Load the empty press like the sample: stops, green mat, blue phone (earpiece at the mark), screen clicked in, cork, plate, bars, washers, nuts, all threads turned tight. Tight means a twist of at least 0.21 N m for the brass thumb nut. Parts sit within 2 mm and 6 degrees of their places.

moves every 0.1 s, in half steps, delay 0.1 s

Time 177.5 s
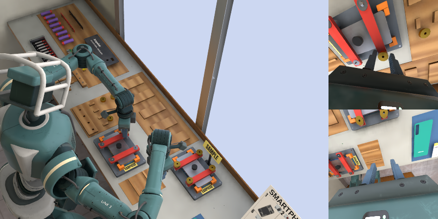C550 R515847461500600500555500416040e501806389 L480878531500600500490500599034e433821589

L500500500500384500500e499496502
L499500502500384500500
L499500502500384500500
L500500500500384500500
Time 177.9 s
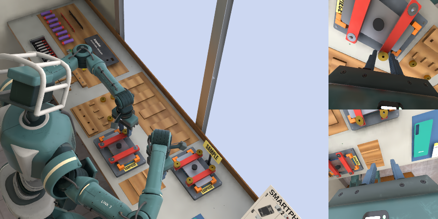C550 R515847461500600500555500416040e501806389 L480878531500600500417500555034e433821589

L498500499500384500500e500502500
L498500499500384500500
L500500500499384502500
L500500500499384502500e500502500
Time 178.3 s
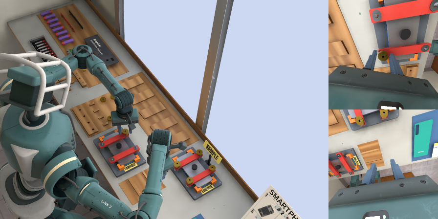C550 R515847461500600500555500416040e501806389 L480878531500600500405500470034e433822589

L500500500500384500500
L500500500500386500500
L498500499500384500500e500500500
L500500500500384500500
